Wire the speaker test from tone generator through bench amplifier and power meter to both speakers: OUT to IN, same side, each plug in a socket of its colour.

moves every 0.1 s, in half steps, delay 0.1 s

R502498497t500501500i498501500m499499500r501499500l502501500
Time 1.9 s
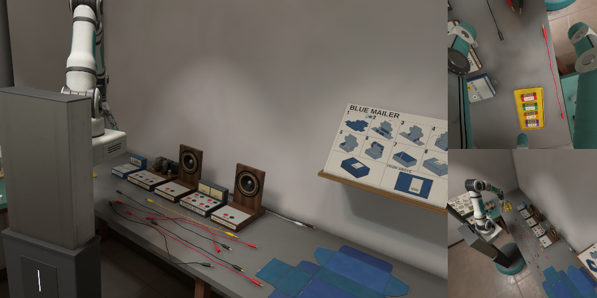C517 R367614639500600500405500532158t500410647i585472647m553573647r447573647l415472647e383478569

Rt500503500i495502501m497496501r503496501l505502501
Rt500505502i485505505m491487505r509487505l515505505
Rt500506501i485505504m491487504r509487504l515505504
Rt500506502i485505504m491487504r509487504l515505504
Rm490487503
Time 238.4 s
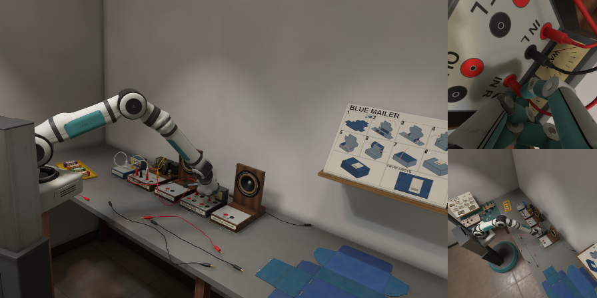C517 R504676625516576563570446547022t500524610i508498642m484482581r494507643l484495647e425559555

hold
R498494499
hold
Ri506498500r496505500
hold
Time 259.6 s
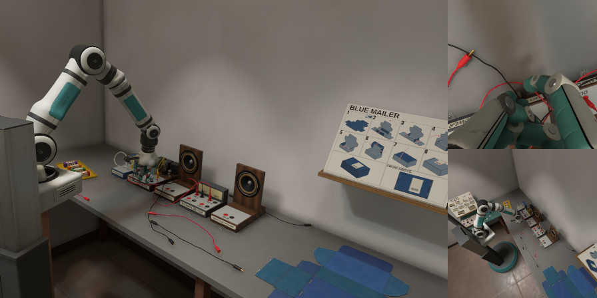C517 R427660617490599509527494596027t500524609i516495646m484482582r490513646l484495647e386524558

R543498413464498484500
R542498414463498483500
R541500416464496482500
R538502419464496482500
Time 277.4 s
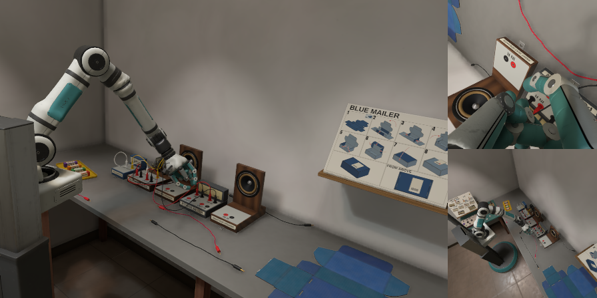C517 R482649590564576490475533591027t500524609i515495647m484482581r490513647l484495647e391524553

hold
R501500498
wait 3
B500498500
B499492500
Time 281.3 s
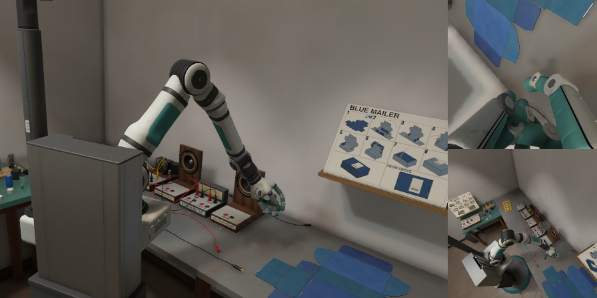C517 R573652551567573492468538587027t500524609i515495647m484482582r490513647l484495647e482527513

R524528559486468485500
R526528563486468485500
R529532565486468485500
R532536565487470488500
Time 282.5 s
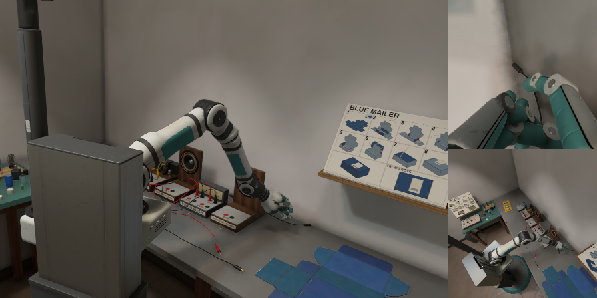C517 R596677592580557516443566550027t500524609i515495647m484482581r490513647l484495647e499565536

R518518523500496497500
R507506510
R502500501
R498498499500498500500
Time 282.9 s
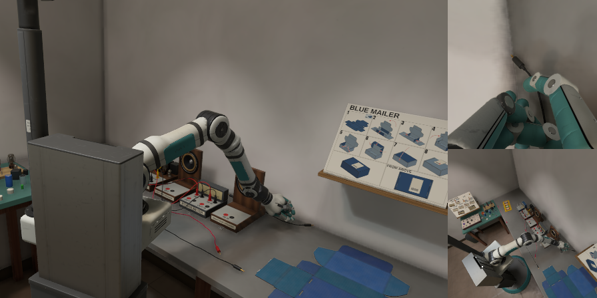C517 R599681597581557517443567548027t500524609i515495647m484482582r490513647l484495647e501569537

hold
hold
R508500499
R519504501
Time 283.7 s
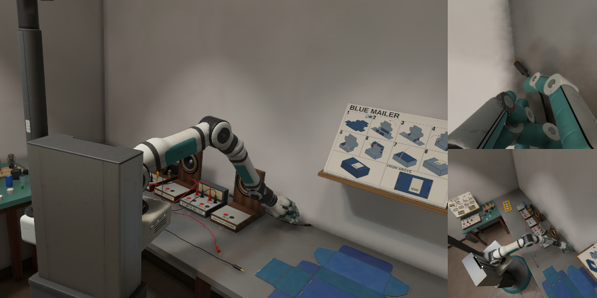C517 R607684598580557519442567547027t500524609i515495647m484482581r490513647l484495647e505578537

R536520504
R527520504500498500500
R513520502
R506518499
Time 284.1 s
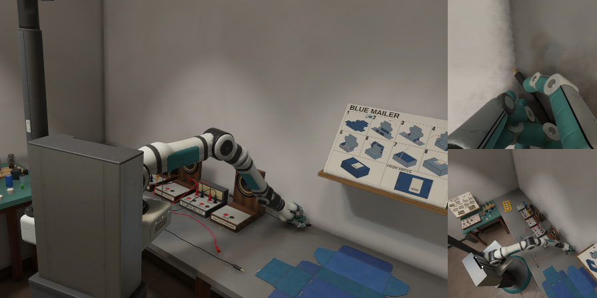C517 R615689599580557520441567546027t500524609i515495647m484482582r490513647l484495647e507587536

R501512498
R501508498i501501500
Ri503502501r502503501
Ri505504501r502505502
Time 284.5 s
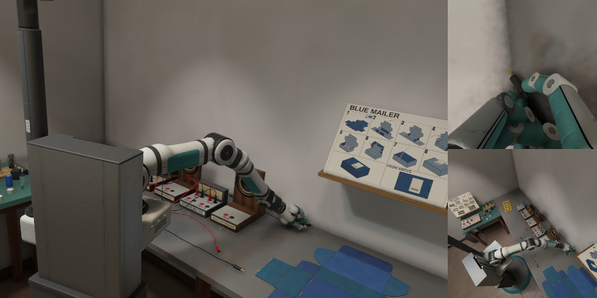C517 R616692599580556520442567546026t500524610i513493646m484481581r489511646l484495647e508589536

Ri507506502r503508503
Ri508507502r504510503
Ri496508499r509498499
Ri488507492r510491492
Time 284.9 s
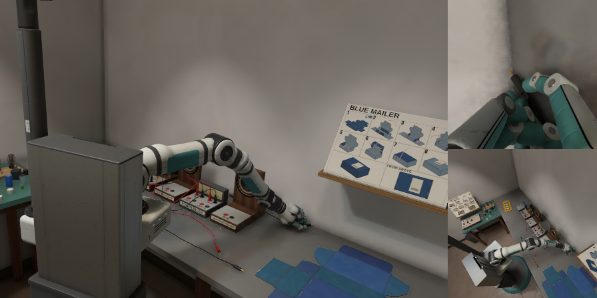C517 R616691600580556520442567546026t500524609i515495646m484482582r491512646l484495647e508589536

hold
Ri496504496r506497496
Ri499505499r506500498
Ri500505500r506501499
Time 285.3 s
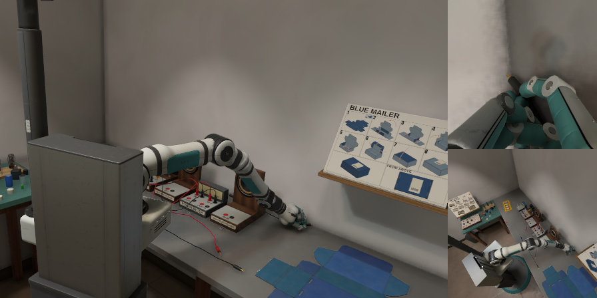C517 R616692600580556520441567546022t500524609i509496643m484482581r494507643l484495647e508590536

hold
hold
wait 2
Ri488504491r508489491
hold
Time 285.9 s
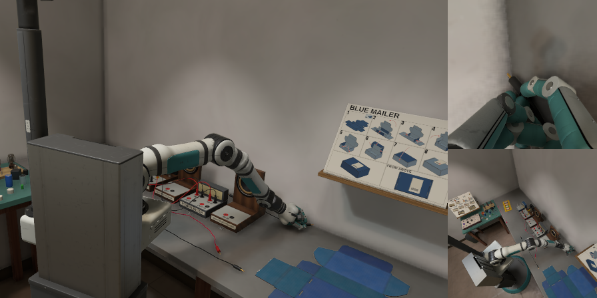C517 R616692600580556520442567546022t500524609i510497644m484482582r495508644l484495647e508590536

R497502498
Ri490506493r509493493
hold
hold
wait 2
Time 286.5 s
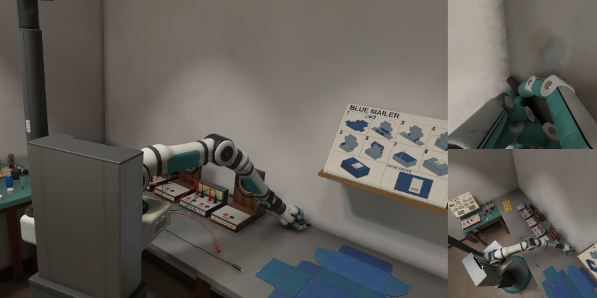C517 R616692599580557520441567546021t500524609i508495643m484482582r494505643l484495647e508590536

hold
hold
hold
R497496498
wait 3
R497490493
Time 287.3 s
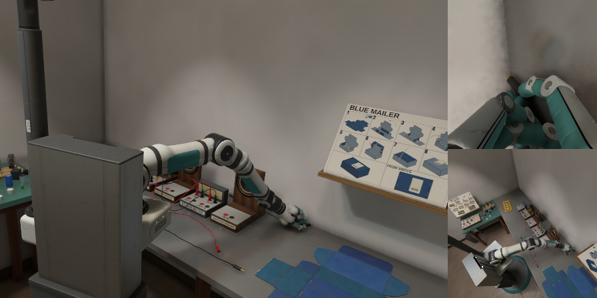C517 R615692599580557520441567546021t500524609i508495643m484482582r494505643l484495647e508589536

R495480487
R494468474
R496460460500502500500
R498460444499504502500
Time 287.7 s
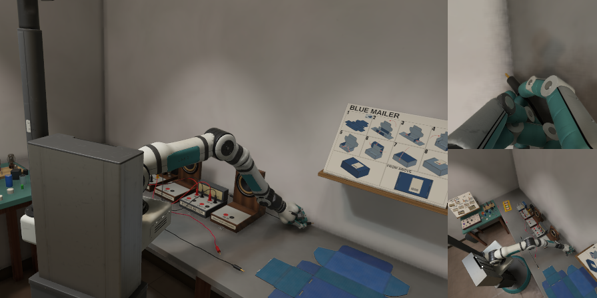C517 R615688595580556520441567546021t500524609i508495643m484482582r494505643l484495647e508584535

R498464430497506500500
R501470420498508499500
R503474414500510497500
R502476411500510497500
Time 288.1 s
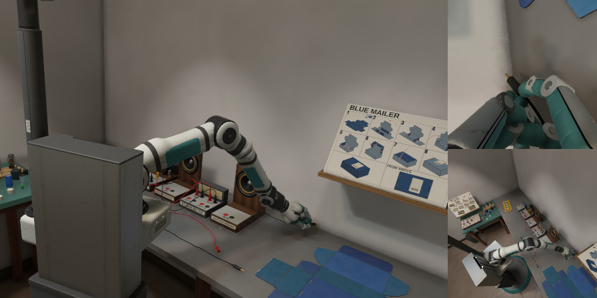C517 R615680578581556515444568548021t500524610i508495643m484481581r494505643l484495647e509569528

R502476411497510498500
R502476411497510498500
R501476412500510497500
R500474411500510497500
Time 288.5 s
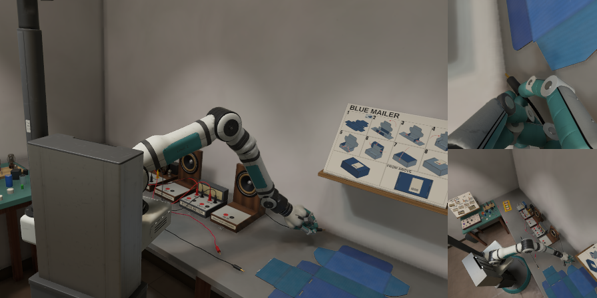C517 R616675558583555509449569551021t500524609i508495643m484482582r494505643l484495647e510561520

R500470411498512496500
R496464413498512496500
R489458419498510496500
R480446424498510496500
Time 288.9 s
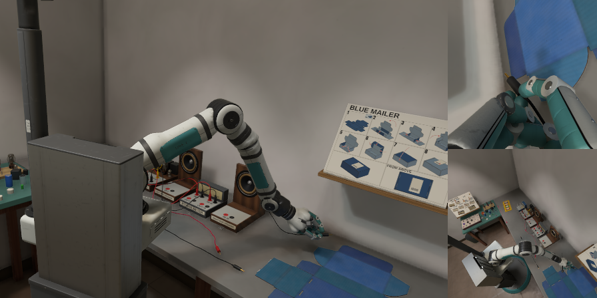C517 R615668539585553501455571554021t500524610i508496643m484481581r494505643l484495647e509552512

R473436431498510496500
R467428442499510494500
R462422450499508494500
R457418457499508494500
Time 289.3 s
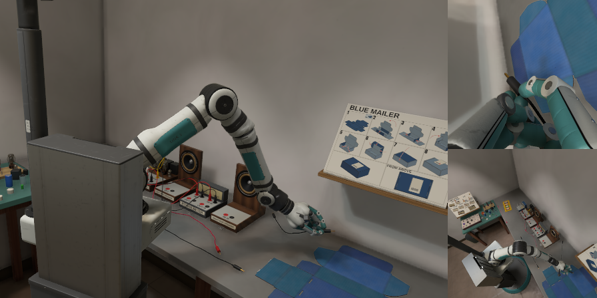C517 R609653526587550495461573557021t500524609i508496643m484482582r494505643l484495647e502538505

R456416461499508494500
R454416465499508494500
R454416465499508494500
R454414465500508493500
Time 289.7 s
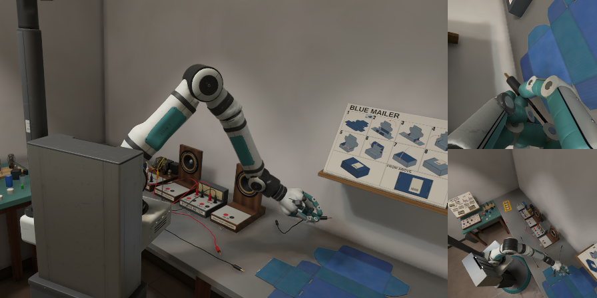C517 R599635518588546490468575558021t500524609i508496643m484482581r494505643l484495647e488525499

R453416466500508493500
R451418472502508494500
R448420480501506496500
R441424490499506494500
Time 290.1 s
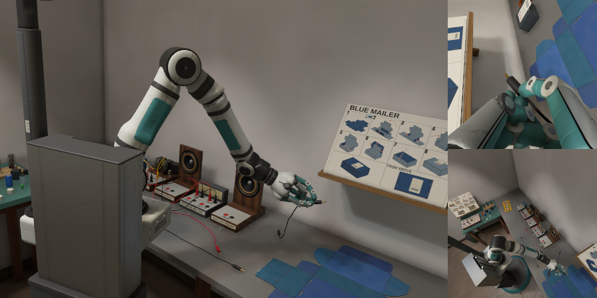C517 R588617512590542486474575560021t500524609i508496643m484482582r494506643l484495647e471515492

R436430501500506493500
R433436514500504493500
R432442523500502493500
R431450532
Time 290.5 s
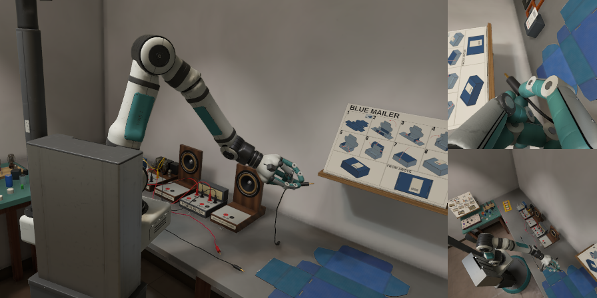C517 R576605514591538484479576561021t500524609i508496643m484482582r494506643l484495647e458511487

R429456538501500496500
R430460543502500494500
R431462544502500494500
R433464546501498496500
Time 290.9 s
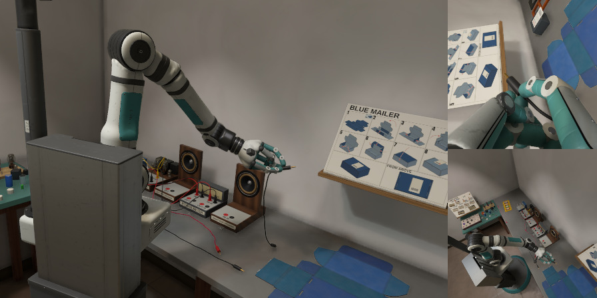C517 R558594524593534484483577562021t500524609i508496643m484482582r494506643l484495647e443509480

R437466543501498496500
R451472534501498496500
R469482522
R485490511501500498500
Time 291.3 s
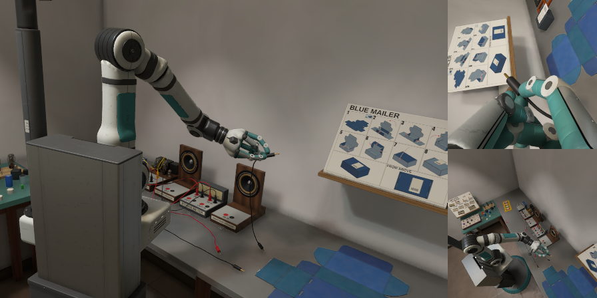C517 R547588531594531485484577562021t500524609i508496643m484482582r494506643l484495647e439509475

hold
hold
hold
hold
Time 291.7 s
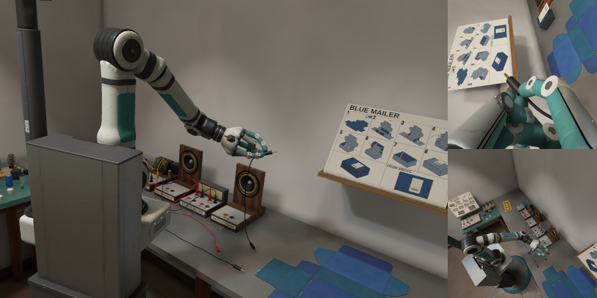C517 R547588532594531485485577562021t500524609i508496643m484482581r494506643l484495647e439509475

R503500500
R504500501
hold
R501500498
R501500498
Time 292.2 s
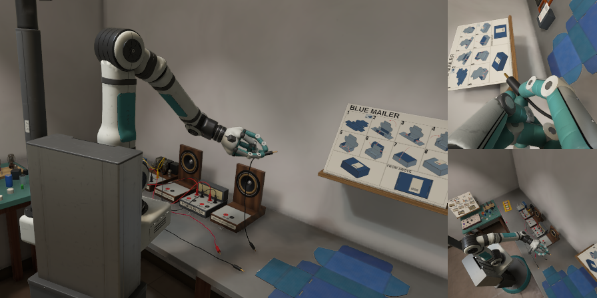C517 R547588532594531485485577562021t500524609i508496643m484482582r494506643l484495647e439509475

hold
R500500500
R490502507500498500500
R478504521500494500500
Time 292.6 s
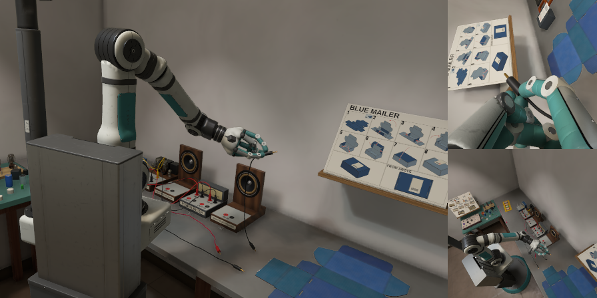C517 R546589532594531486484577562021t500524610i508496643m484481581r494506643l484495647e439509475

R459506537499490502500
R444510551499486504500
R434516558499484504500
R431520562499484504500
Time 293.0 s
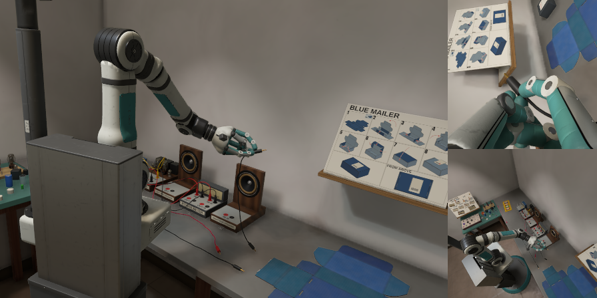C517 R537590541594532493478577560021t500524609i508496643m484482582r494506643l484495647e439509474

R433530560497484508500
R433538556496486509500
R437548551496490512500
R439554547494492515500
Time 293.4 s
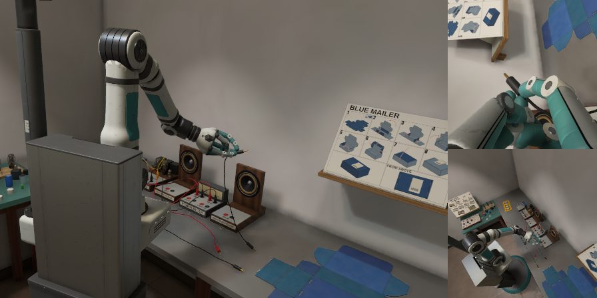C517 R520599556592538503467577555021t500524610i508496643m484481581r494506643l484495647e442508480

R441560544491492516500
R441564541491494516500
R442564540494496515500
R442564540493496517500
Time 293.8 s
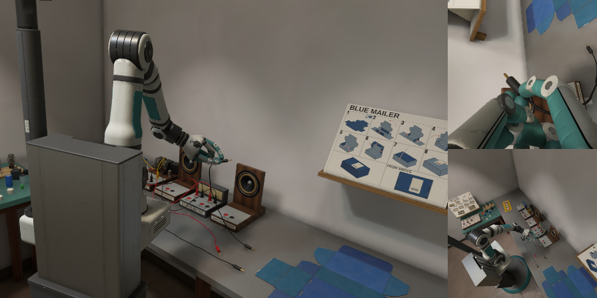C517 R508611564588547504457576549021t500524609i508496643m484482582r494506643l484495647e443509489

R442564540491496516500
R442566540492496514500
R443566538494498515500
R443564538494498515500
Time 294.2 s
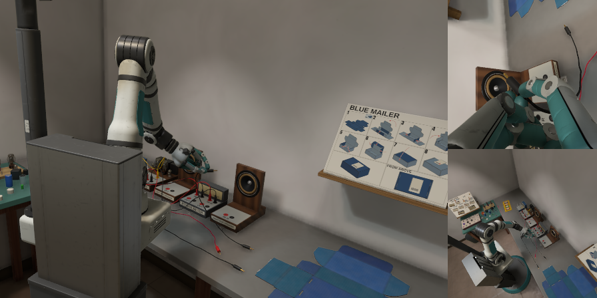C517 R493628575582558502447573543021t500524609i508496643m484482581r494506643l484495647e441514508

R442564540494498515500
R442564540494500515500
R447564540494502515500
R453562542497502515500
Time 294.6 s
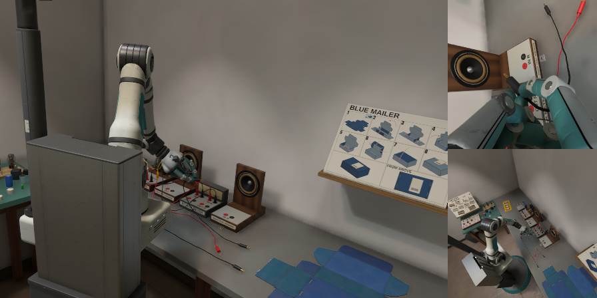C517 R482641583576565500441570540021t500524609i508496643m484482582r494506643l484495647e439519519

R473554547502508518500
R498540550506514519500
R536516553510520520500
R566496549515522520500
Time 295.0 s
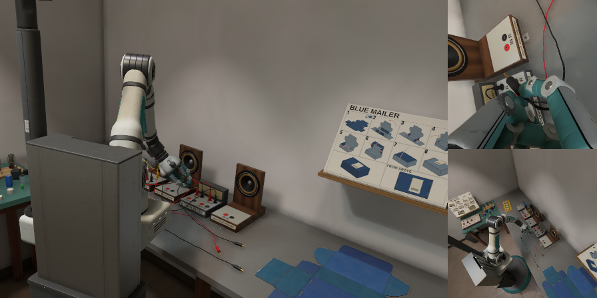C517 R478652593567574495436561546021t500524609i508496643m484482582r494506643l484495647e438526531

R582482544519524518500
R582478537517524517500
R571482528516524519500
R556488521516522522500
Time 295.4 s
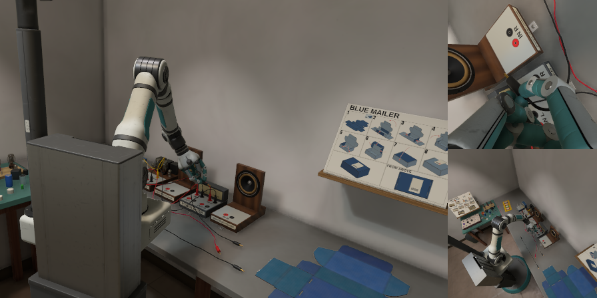C517 R496649604553584493439544566021t500524609i508496643m484482582r494506643l484495647e450528533

R540494514519520526500
R526500509519520526500
R518506503517520527500
R513508502517518527500
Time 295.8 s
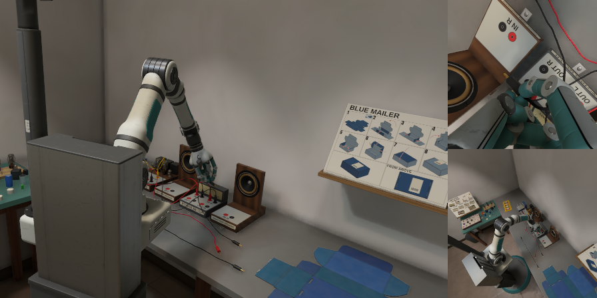C517 R501649606538593497443526578021t500524609i508496643m484482582r494506643l484495647e455528531

R512508501519518528500
R510510500519520528500
R510512497519520528500
R505512496519518528500
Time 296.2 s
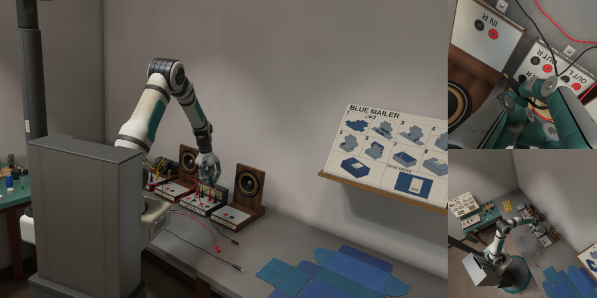C517 R503652607515599508454500589021t500524610i508496643m484481581r494506643l484495647e462528528

R505512496519518528500
R505512496519520526500
R503514495519522526500
R501516496520522527500
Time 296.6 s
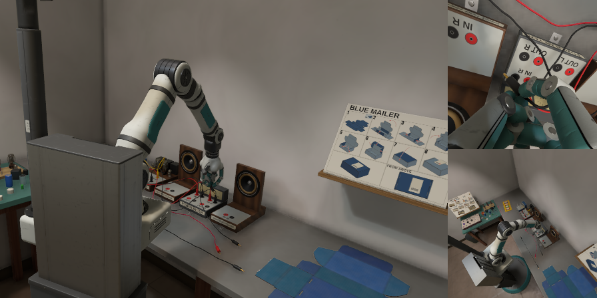C517 R503655607498598520470480593021t500524609i508496643m484482582r494506643l484495647e468528526

R502516497521522525500
R501516496520522524500
R500516497520524524500
R500516497518526523500
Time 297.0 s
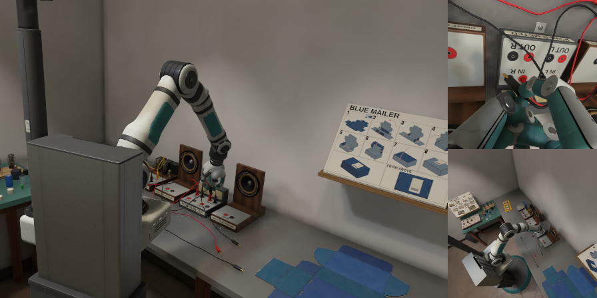C517 R503659607485592536491462592021t500524610i508496643m484481581r494506643l484495647e473529525

R500518497519526521500
R498518496519526521500
R497518498519528518500
R497518498519528518500
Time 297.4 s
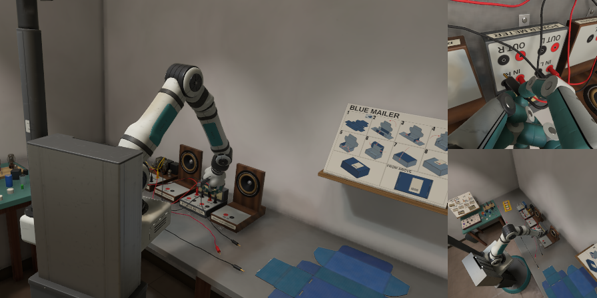C517 R503663608481585550512452587021t500524609i508496643m484482582r494506643l484495647e476530525

R497518498517528517500
R497518498514528515500
R497514498511522513500
R498508499507514507500
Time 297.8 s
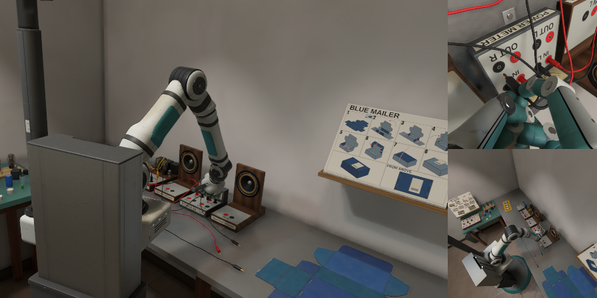C517 R502667608483576562535446576021t500524609i508496643m484482581r494506643l484495647e479533526

R500502500505508503500
hold
R500498497500500500500
hold
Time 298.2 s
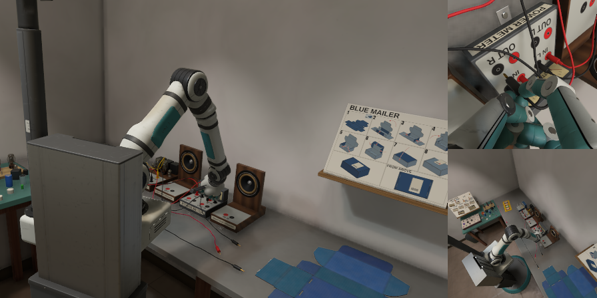C517 R502668608484574565540444573021t500524609i508496643m484482582r494506643l484495647e480534526

hold
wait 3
R498496499
hold
hold
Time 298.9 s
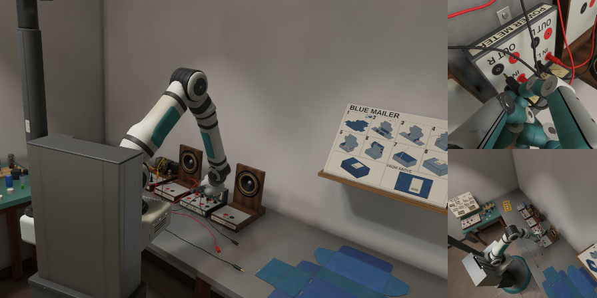C517 R502668608484574565540445573021t500524609i508496643m484482581r494506643l484495647e480534526

hold
R500498497
R500504497498500499500
R498514496495500497500
R498518496495500497500
R502512501497500498500
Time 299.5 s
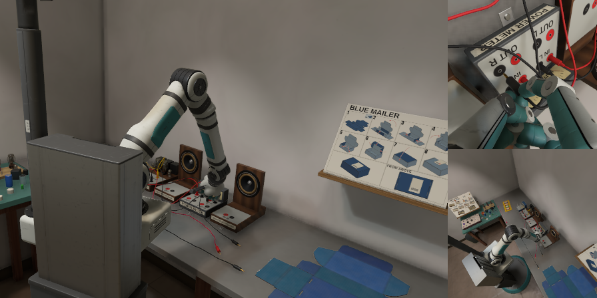C517 R502670608485576563539446574021t500524609i508496643m484482582r494506643l484495647e480534527

R504508505
R504506505
R502506501
R498504499
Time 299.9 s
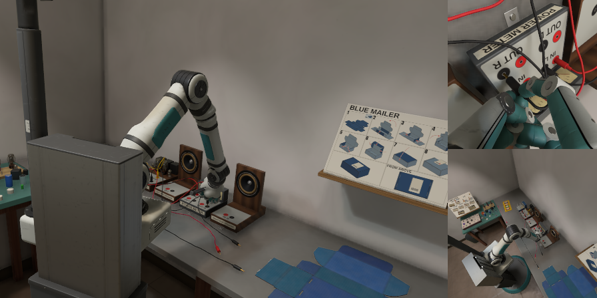C517 R502672609486577563539446575021t500524610i508496643m484481581r494506643l484495647e480536528

R500502497
R500500497
hold
hold
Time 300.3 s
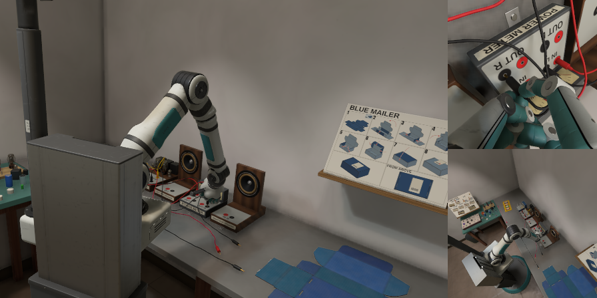C517 R502673609486577563539446575021t500524609i508496643m484482582r494506643l484495647e480536529

R500502497
R500506497
R501510496
R501514496
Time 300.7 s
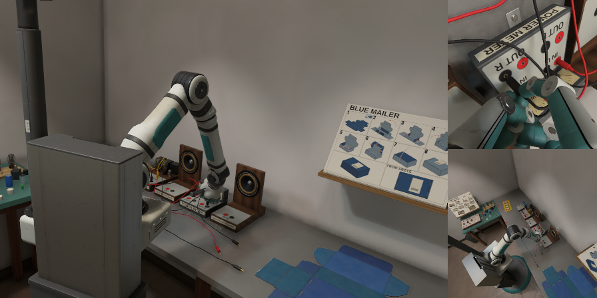C517 R502673608486577563539446575021t500524610i508496643m484481581r494506643l484495647e481537529

R501516496
R501516496
R502520494
R500520493
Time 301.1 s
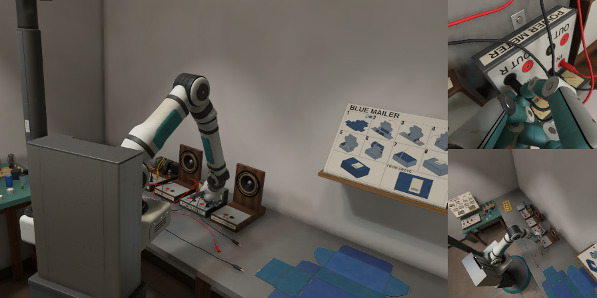C517 R503676608486576563539446575022t500524609i509497643m484482582r495507643l484495647e482538530

R500522493i488502493
R500526493r505488492
R499526494i487500493r505488493
R498526496
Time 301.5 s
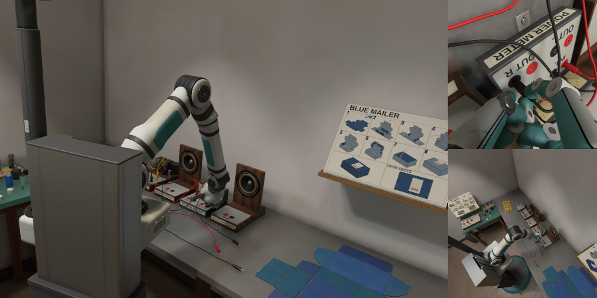C517 R503677607485576564539445574024t500524609i512502643m484482581r498512643l484495647e483540531

R500526497
hold
hold
hold
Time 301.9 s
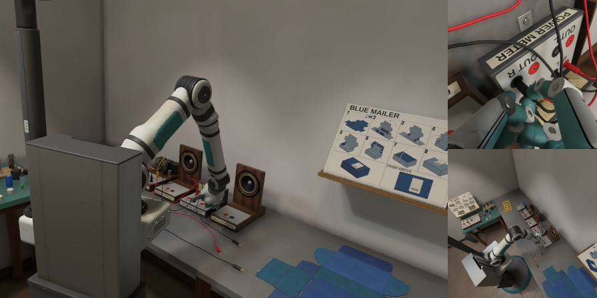C517 R503678607485575564539445574025t500524609i514504643m484482582r500513643l484495647e484540531

R497520500
R496516502
R497508505
R495500507
R495496507
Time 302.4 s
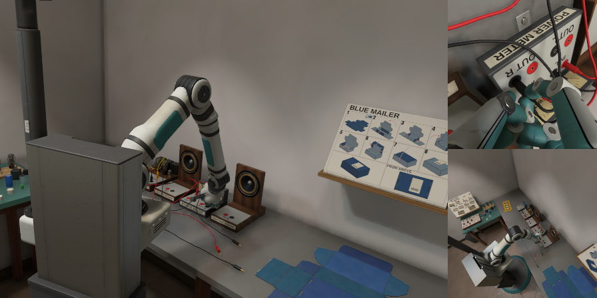C517 R503677608485576563539445574023t500524610i511500643m484481581r497510643l484495647e483539530

R497492505
R499492502i489503494r508491494
R498494499i491505494r509493494
hold
